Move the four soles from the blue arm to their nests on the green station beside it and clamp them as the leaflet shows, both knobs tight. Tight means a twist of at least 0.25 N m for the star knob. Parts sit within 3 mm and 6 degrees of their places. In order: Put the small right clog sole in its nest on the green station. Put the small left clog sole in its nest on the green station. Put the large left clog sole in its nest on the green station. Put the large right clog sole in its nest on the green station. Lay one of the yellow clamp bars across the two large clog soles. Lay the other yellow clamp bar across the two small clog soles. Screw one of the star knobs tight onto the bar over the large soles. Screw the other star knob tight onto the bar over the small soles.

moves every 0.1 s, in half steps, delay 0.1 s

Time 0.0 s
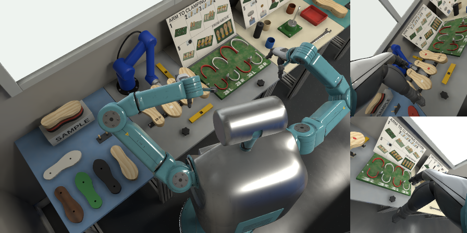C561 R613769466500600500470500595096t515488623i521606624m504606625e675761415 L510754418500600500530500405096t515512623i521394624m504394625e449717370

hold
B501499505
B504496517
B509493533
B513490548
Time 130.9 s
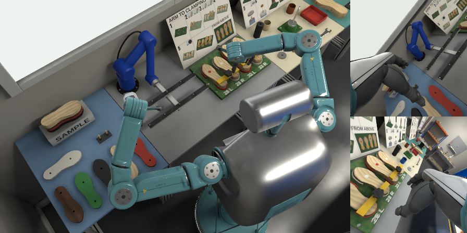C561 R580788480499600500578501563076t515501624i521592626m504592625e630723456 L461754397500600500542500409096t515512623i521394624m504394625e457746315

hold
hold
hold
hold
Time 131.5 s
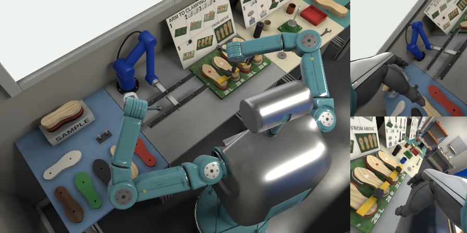C561 R580788480499600500578501563076t515501624i521592626m504592625e630723456 L461754397500600500542500409096t515512623i521394624m504394625e457746315

done
